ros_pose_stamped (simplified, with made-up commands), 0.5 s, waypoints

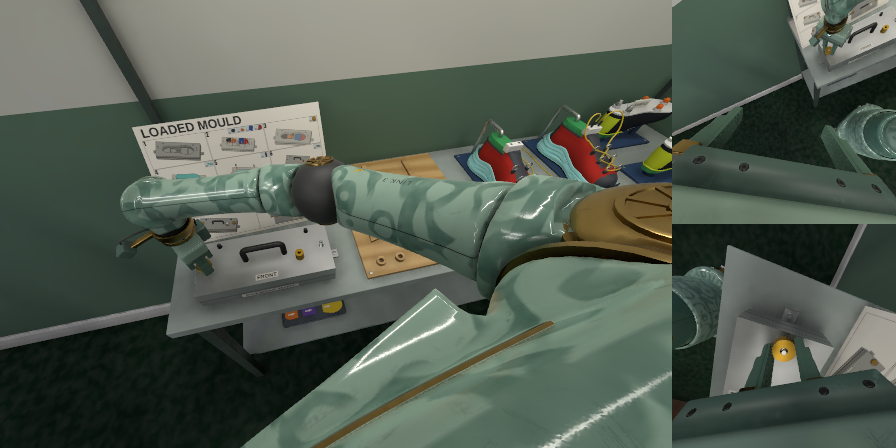R 529 13 57, 0 0 -100, 99 15 0, 29. L 365 324 398, 53 -20 -83, -77 -53 -36, 110. Base. Head -37 52. Camera 108 -45 592, 49 -37 -79, -60 -80 0
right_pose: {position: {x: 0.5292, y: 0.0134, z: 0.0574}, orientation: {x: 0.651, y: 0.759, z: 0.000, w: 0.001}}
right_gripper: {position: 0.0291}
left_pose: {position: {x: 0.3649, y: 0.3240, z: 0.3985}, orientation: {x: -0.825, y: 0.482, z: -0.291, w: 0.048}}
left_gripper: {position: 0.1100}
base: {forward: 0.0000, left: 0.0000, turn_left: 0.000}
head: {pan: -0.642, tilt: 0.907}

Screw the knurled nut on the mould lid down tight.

right_pose: {position: {x: 0.5289, y: 0.0132, z: 0.0567}, orientation: {x: 0.420, y: 0.907, z: 0.000, w: 0.001}}
right_gripper: {position: 0.0411}
left_pose: {position: {x: 0.3648, y: 0.3240, z: 0.3986}, orientation: {x: -0.825, y: 0.482, z: -0.291, w: 0.048}}
base: {forward: 0.0001, left: 0.0000, turn_left: 0.000}
